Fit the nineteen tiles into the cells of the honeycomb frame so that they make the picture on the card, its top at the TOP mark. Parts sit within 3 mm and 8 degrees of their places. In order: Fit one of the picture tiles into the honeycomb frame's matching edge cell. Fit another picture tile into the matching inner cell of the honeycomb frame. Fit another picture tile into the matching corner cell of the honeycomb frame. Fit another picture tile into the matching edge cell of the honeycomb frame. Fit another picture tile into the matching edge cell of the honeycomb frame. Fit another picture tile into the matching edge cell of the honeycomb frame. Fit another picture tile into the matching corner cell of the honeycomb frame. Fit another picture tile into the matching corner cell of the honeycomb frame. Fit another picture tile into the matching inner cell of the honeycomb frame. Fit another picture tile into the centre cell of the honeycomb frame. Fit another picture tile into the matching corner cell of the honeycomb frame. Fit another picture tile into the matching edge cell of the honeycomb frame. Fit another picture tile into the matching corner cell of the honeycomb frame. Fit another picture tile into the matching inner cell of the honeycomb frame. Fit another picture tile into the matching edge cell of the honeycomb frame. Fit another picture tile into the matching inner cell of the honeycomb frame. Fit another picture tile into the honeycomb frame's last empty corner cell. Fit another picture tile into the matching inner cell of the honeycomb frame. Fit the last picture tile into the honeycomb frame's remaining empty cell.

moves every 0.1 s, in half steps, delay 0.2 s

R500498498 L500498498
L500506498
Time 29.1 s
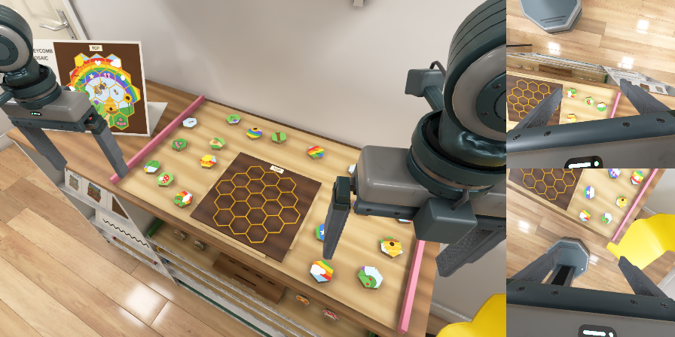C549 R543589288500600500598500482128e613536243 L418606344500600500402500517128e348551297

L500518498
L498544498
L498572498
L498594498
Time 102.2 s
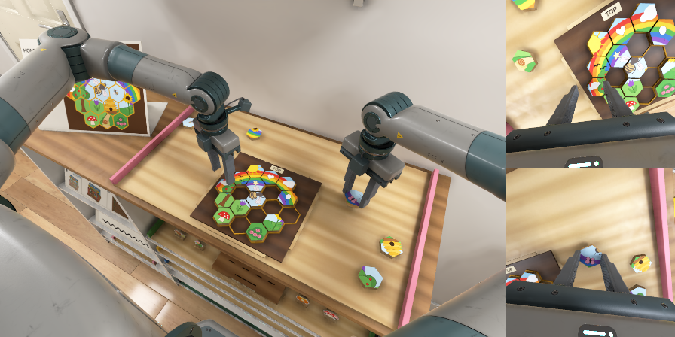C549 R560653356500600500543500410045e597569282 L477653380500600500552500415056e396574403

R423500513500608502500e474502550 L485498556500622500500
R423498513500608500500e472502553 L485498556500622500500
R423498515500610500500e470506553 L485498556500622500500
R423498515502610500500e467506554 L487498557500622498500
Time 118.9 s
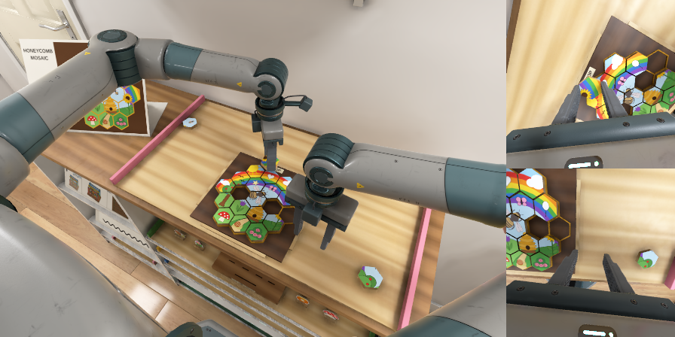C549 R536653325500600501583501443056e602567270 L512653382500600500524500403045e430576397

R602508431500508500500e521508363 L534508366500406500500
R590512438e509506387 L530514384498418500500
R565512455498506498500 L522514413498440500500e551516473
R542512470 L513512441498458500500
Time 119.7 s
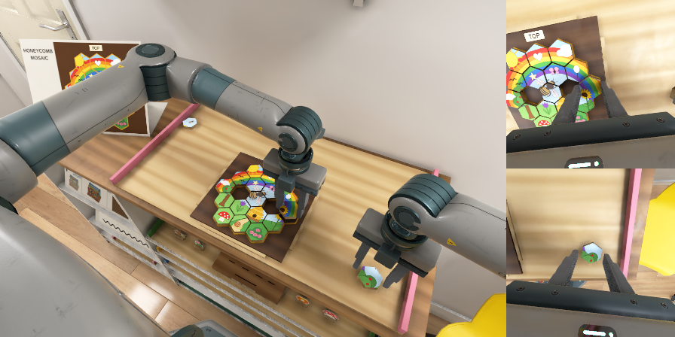C549 R562656308500600500579500438056e606568239 L521656349500600500587500450045e447580389

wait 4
R496496501 L496498501
hold
L496500501
hold
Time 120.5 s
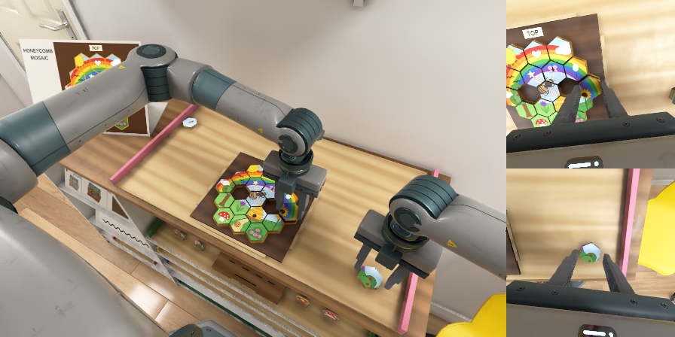C549 R563657308500600500578500438056e606568238 L521656348500600500587500451045e447580389

hold
R498506500 L496504499
R498514502 L496512501
R496520501 L496516501
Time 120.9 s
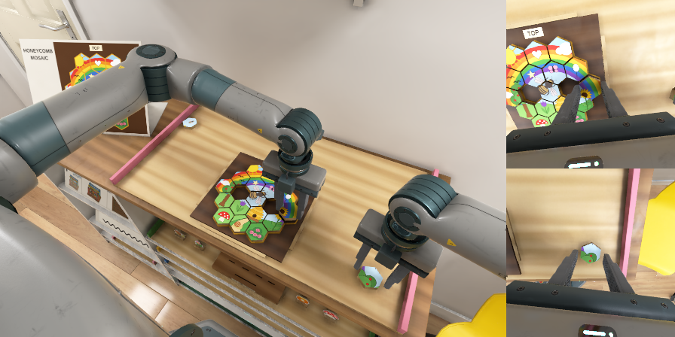C549 R563657308500600500578500438056e606568239 L521657348500600500587500451045e447580389

R496518501 L498516502
R496516499 L498514500
R498512500 L498510500
hold
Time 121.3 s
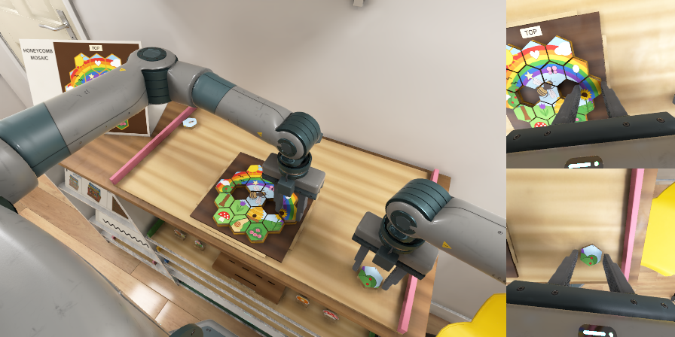C549 R562660308500600500578500438056e607570240 L521660349500600500587500451045e447582389

L496502499
hold
hold
R498498498500500500479 L496500499500498500511
hold
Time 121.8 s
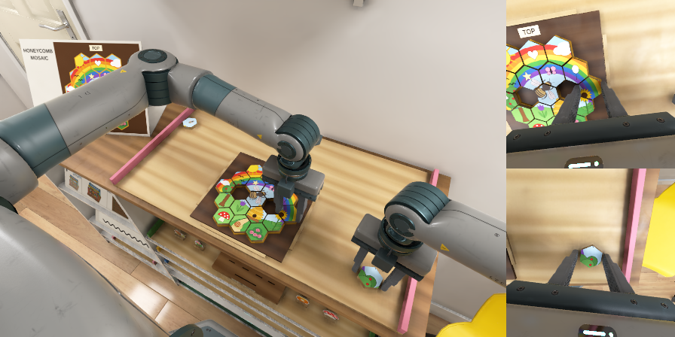C549 R562661308500600500578500438056e607570240 L521660349500600500587500451045e447583389

hold
R496498499
hold
hold
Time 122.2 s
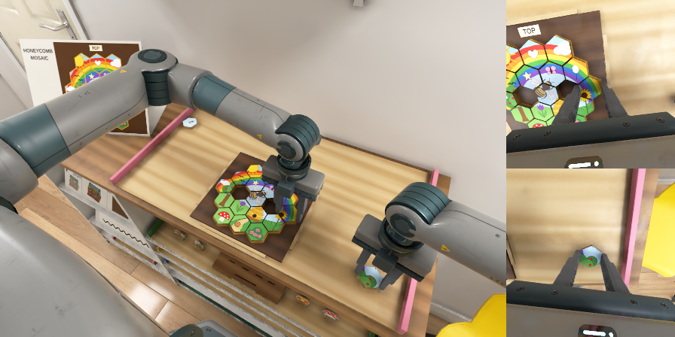C549 R563661308500600500579500438045e607570239 L521660349500600500587500451045e446583389

hold
hold
R498490500 L498490500
R496478501 L498480502500502500500
R488466508500504500500 L489468512500506500500
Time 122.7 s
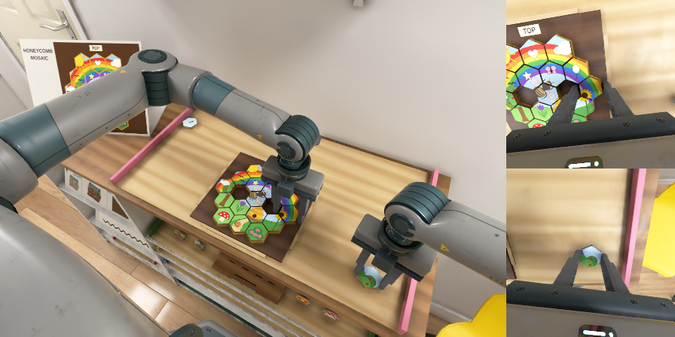C549 R562661308500600500579500438045e607570240 L521661349500600500587500452056e446583389

R476458517500508500500 L475462527500512500500
R458462532500514500500 L454464551500520498500
R436470547500520500500 L431474577500530500500
R418482563500526500500 L411484603500538500500
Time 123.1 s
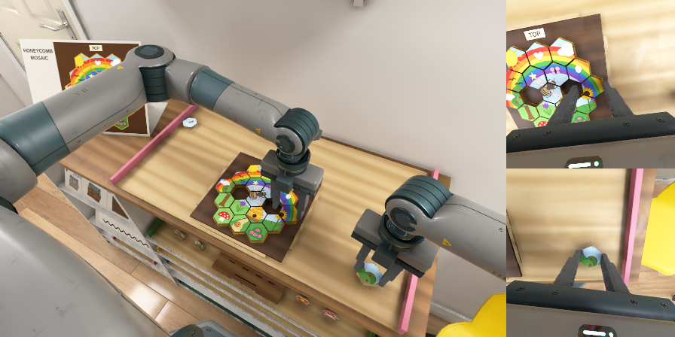C549 R560656310500600500577500436045e606568243 L519656351500600500585500448056e442579392

R403490576500532500500 L396492622500546500500
R395496583500536500500e466500650 L388496633500550500500
R391496584502538500500e456498650 L385498638500554500500
R389498584502538500500e448500646 L383498638502554500500e363490524
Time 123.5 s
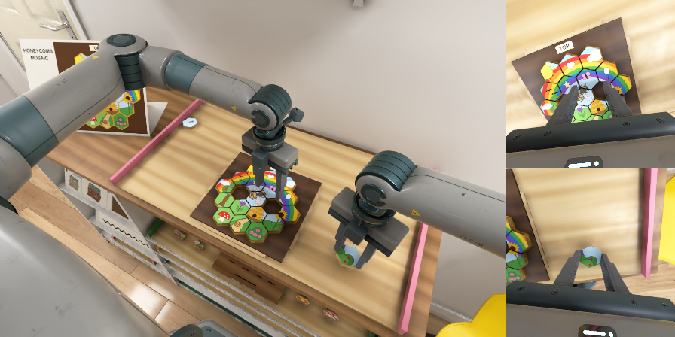C549 R549653319500600500568500426045e605567258 L506653366500600500574500432056e428577398

R389498584502538500500e439508642 L382498639502554500500e365486517
R388498585502536500500e435508635 L382496639502554500500
R388498585502536500500e423510632 L382498639500554500500
R390498586502538500500e419506623 L382498639500554500500
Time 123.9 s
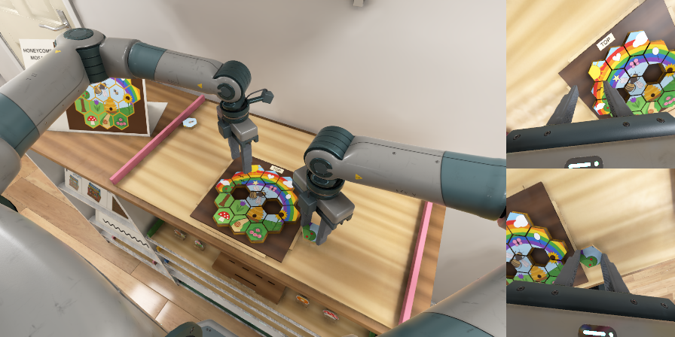C549 R529653335500600500547499412045e593568289 L485653393500600500545500411056e398575403

R391498584502538500500 L383498638502554500500
R391500582502538500500 L383500636502554500500
R393502582502536502500 L386502634502554500500
R403504576502534502500 L396504626502550500500
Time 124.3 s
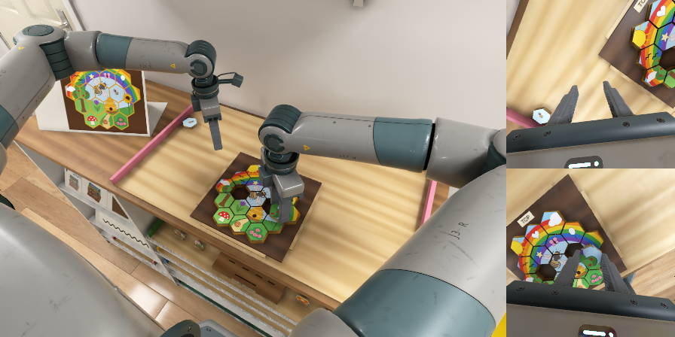C549 R510653350501600499526499403045e579569310 L465653417501600500515499401056e379573402

R415506567502530500500 L410510609502544500500
R433510550502522500500 L430512585502534500500
R456508533502516500500 L452512557502524500500
R475506519 L470508532502514502500
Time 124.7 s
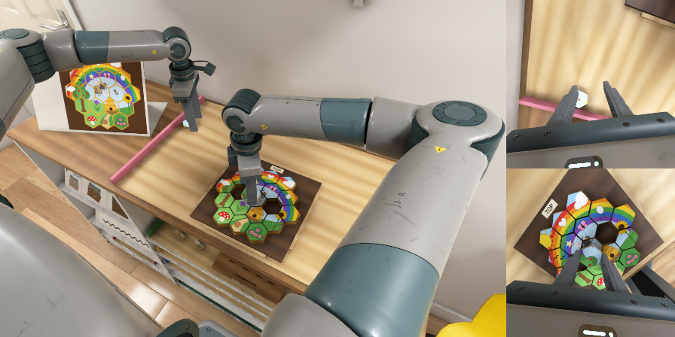C549 R493654363501600499507499400045e564571323 L447655438501600499487499401056e371575401

R490502508 L487502513
R496500501
hold
L500498498
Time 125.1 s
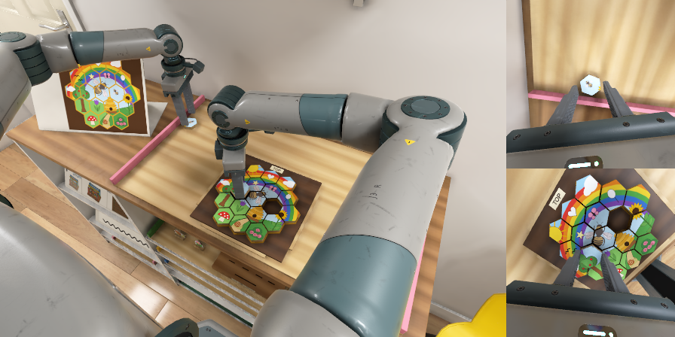C549 R489656367500600500501500400045e561573325 L442657444500600499479499402056e370575400

hold
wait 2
R503498497 L503496495
R505498495 L505496495
L505496495
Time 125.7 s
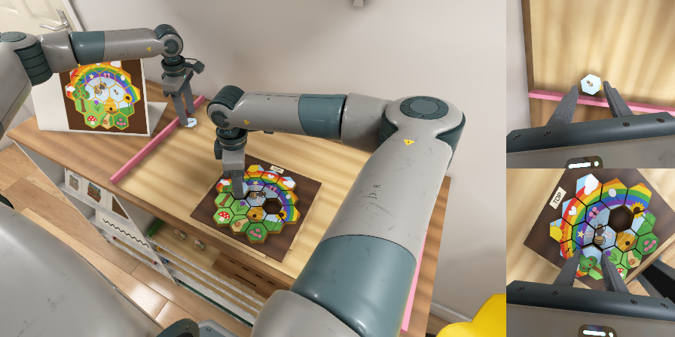C549 R489656367500600500502500400045e561573326 L442657444500600500479500402056e370575400

R503498495
hold
hold
R500504498 L499506496
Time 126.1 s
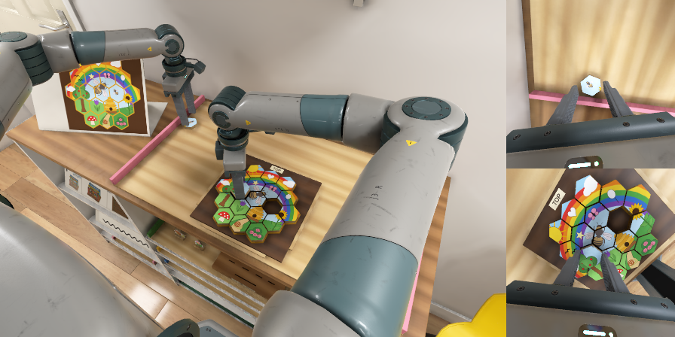C549 R489656367500600500502500400045e562573325 L443657444500600500479500402056e370575401

R500512498 L499514496
R500516498 L497518495
R499516496 L498518498
R499514496 L498514498
R501510496 L501510496
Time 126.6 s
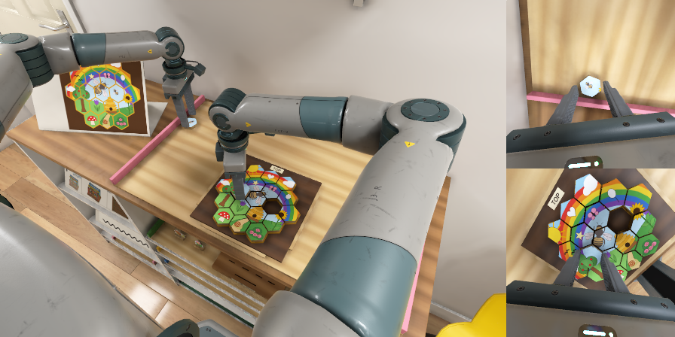C549 R489657367500600500502500400045e561574325 L442659444500600500479499402056e370576400

R500506498 L501506496
hold
hold
hold
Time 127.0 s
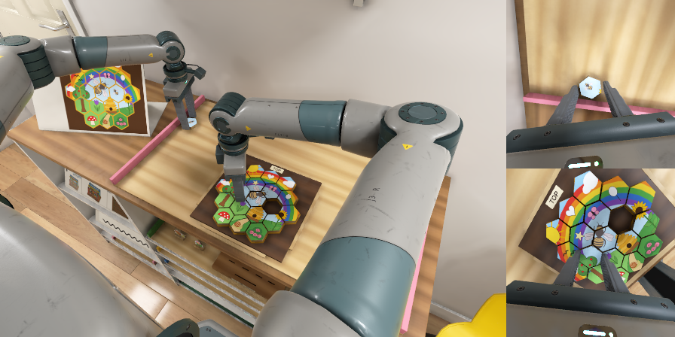C549 R489659367500600500502500400045e561575325 L442661444500600500479500402056e370577400

R500498498
hold
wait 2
R501498496500500500511 L500496498502500500479
hold
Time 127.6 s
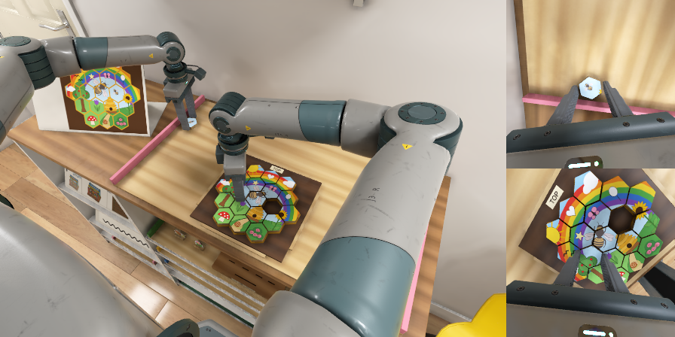C549 R489659367500600500502500400045e561575325 L442661444500600500479500402056e370578400

hold
hold
R500498498 L501496496
R501492496 L501486496
R503482495 L504474493
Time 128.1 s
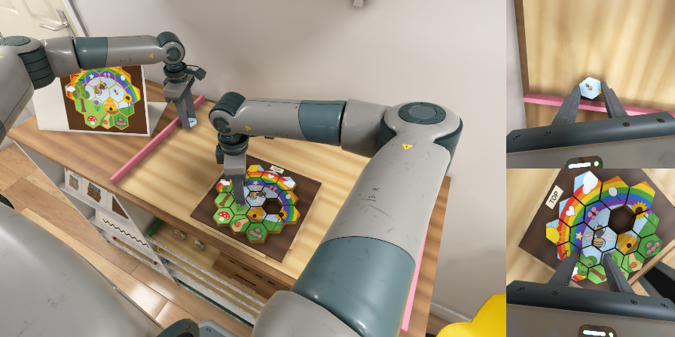C549 R489659367500600500502500400056e561575325 L442661444500600500479500402045e370577400

R513470489 L512462482500494498500
R523462481502500500540 L524458465500486500500
R540458466502500500540 L544462440500476500500
R558460452500500500540 L562472416498468500500
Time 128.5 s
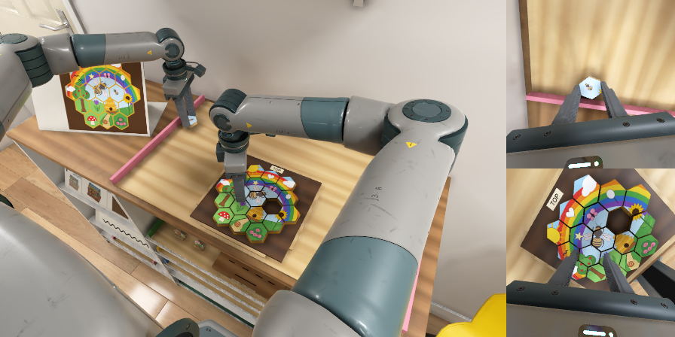C549 R491655365500600500502500400065e563573324 L444657442500600501482501402045e370575400

R573464439500500500534 L579484395498458500500
R585468431 L591492379498452500500
R591468426 L597496370500448500500e567502511
R593468425 L600498367500448500500e582502510
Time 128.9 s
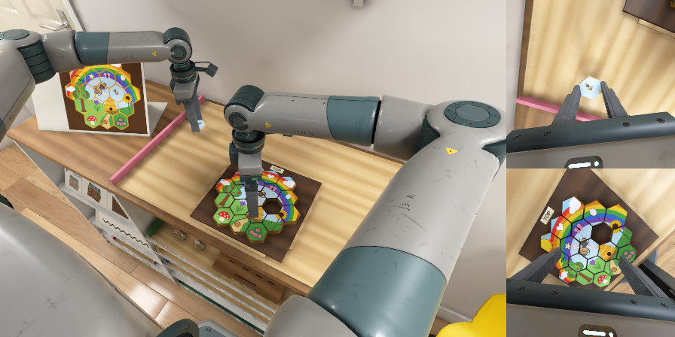C549 R502649357500600501502501400128e575568314 L456653426500600500504500400045e375575401

R591470422 L600498365498446500500e586502509
R593470423 L598498364498446500500
R593472423 L598500364498446500500
R593468425e562478387 L600496367500446500500
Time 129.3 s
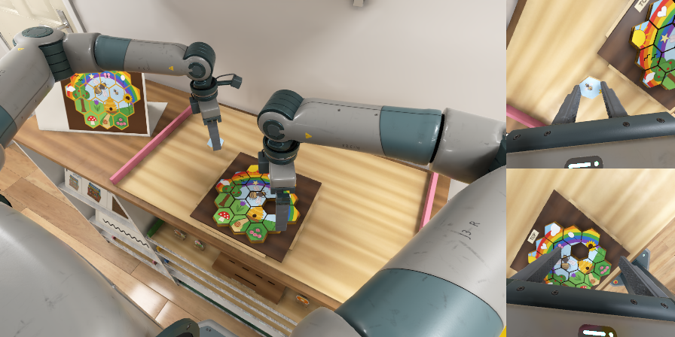C549 R518644344500600501502501400128e588565298 L473653404500600500535500406045e389575403

R591470424 L600498365498446500500
R591468424 L598498364498446500500
R591470424 L596500366498446500500
R589470426 L595502372500446500500
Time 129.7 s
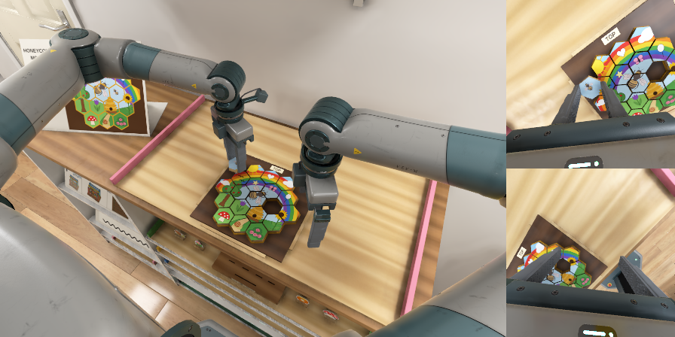C549 R534639332500600501502501400128e599562277 L490653381500600500562500422045e409577402

R579472434 L586506384500452498500
R566476443e520494404 L574510400500458498500
R548482460e512492431 L552510426500470498500
R530488474 L534510450500480500500
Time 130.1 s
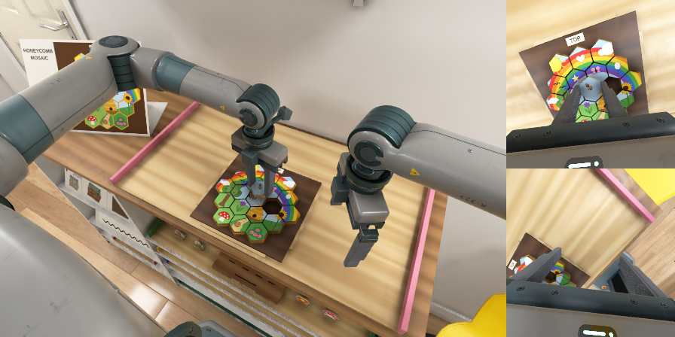C549 R547635321500600501502501400128e604561261 L504654363499600500581501441045e425579399

R516492485 L516506473500488500500
hold
L501498496498498498500
hold
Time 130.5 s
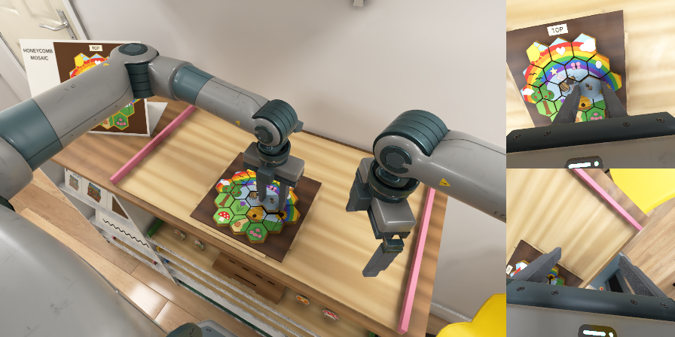C549 R553633317500600501502501400128e605560250 L510656354499600500587501451045e436582394

hold
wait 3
R496498501 L494500501
R493498503
hold
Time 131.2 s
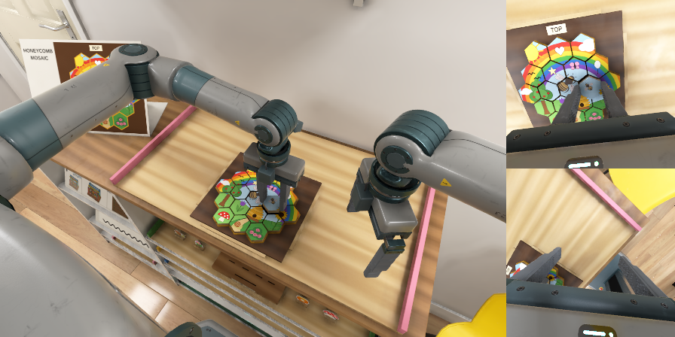C549 R553633316500600500502500400128e605560250 L511656354500600500587500451045e436582394

hold
hold
hold
L498504500
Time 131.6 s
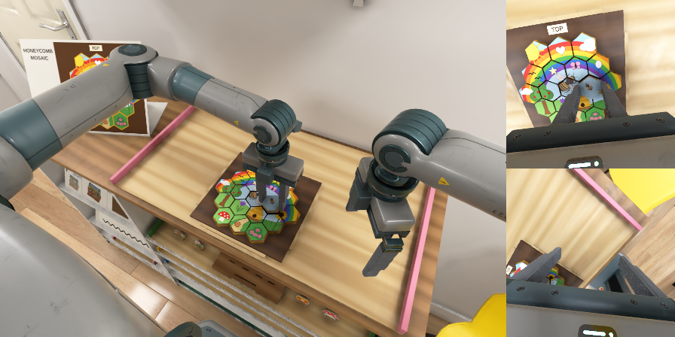C549 R552633317500600500502500400128e605560251 L510656355500600500587500451045e435582395

L496510499
L496516499
L498516500
L498512500
L498508500
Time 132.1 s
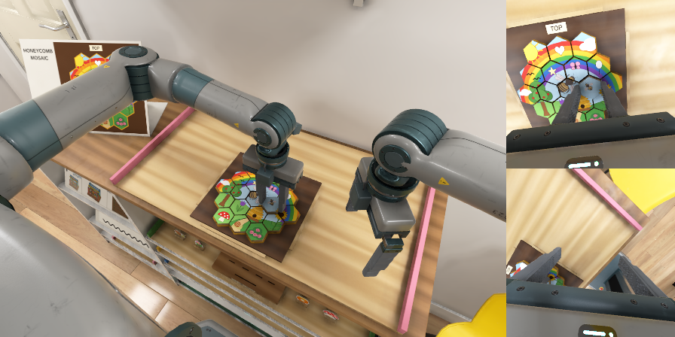C549 R552633317500600500502500400128e605560251 L510658355500600500587500451045e435583394

L498504500
hold
hold
R498498500
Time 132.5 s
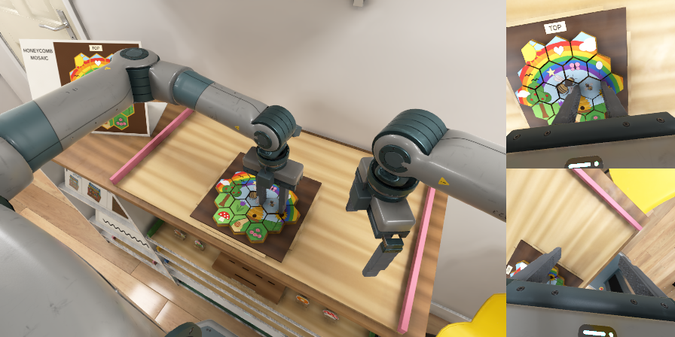C549 R552633317500600500502500400128e605560251 L510659355500600500587500451045e435584394

hold
hold
L498498500
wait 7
L498498500500500500511
hold
hold
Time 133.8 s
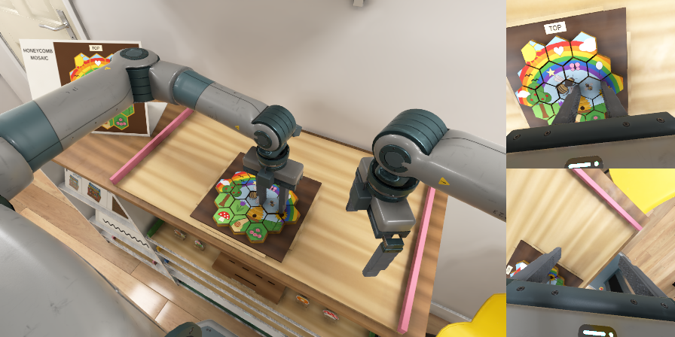C549 R552633317500600500502500400128e605560251 L510659355500600500587500451046e435584394

hold
L496496499
L494488499
L490476500
L476456505
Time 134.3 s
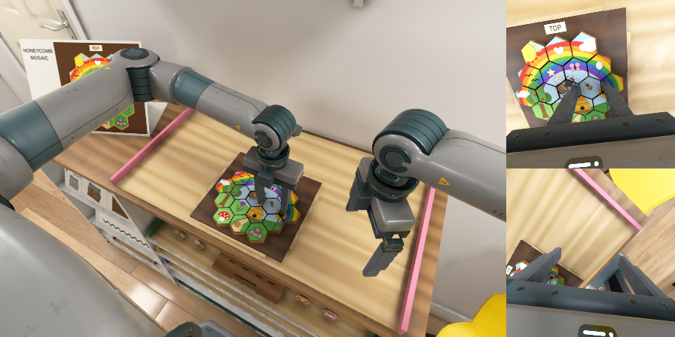C549 R552633317500600500502500400128e605560251 L510659355500600500587500451056e435584394

L459440511502500500540
L434424518502500500540
L413416523500500500540
L397414528500500500532
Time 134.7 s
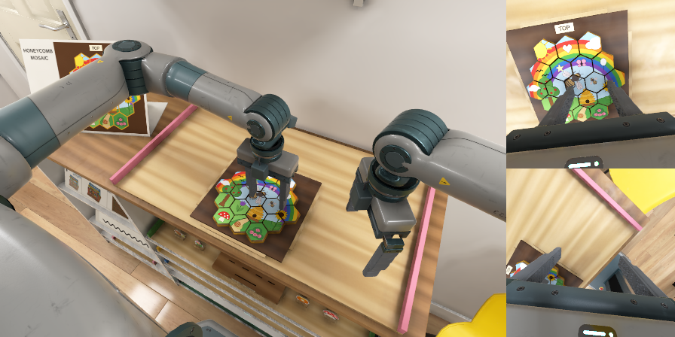C549 R552633317500600500502500400128e605560251 L505650356500600500587500451096e430578397

L391416531
L397420528
L410430525
L432448518
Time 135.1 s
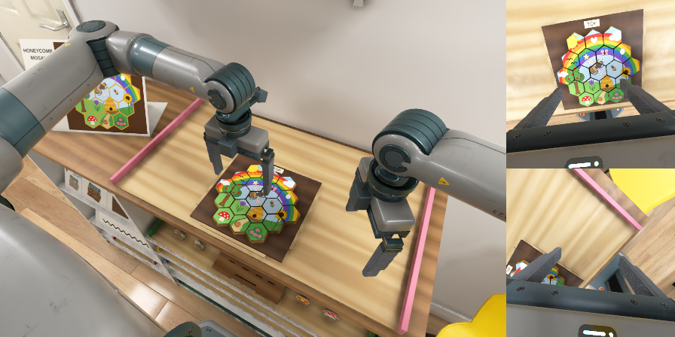C549 R552633317500600500502500400128e605560251 L487636361501600501587500451128e413570402

L452466512
L474482506
hold
hold
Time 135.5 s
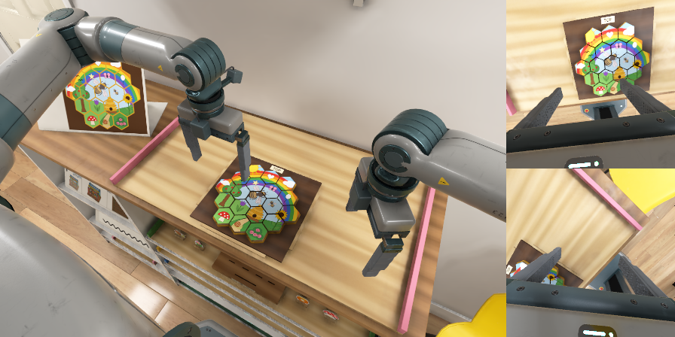C549 R552633317500600500502500400128e605560251 L479629364501600501587500451128e404566403

hold
L497498497
hold
hold
hold
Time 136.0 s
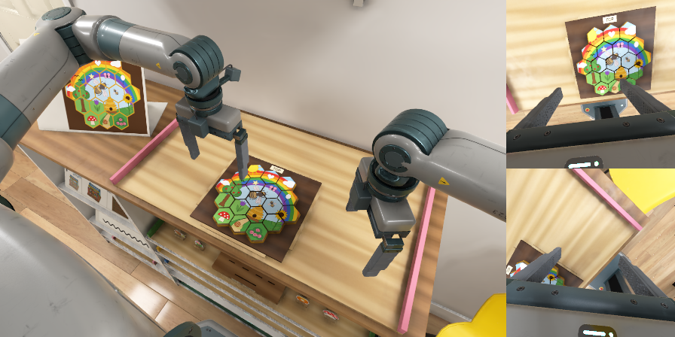C549 R552633317500600500502500400128e605560251 L478629364500600500587500451128e403565403

hold
hold
hold
hold
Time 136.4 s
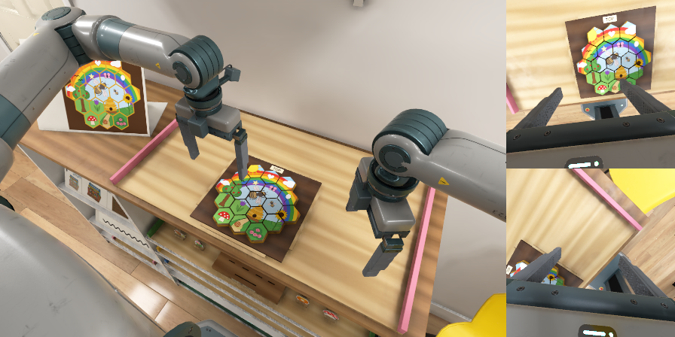C549 R552633317500600500502500400128e605560251 L478628364500600500587500451128e403565403

hold
hold
hold
hold
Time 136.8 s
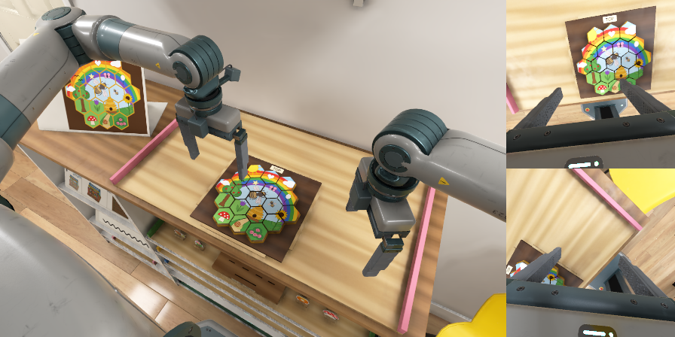C549 R552633317500600500502500400128e605560251 L478628364500600500587500451128e403565403

done
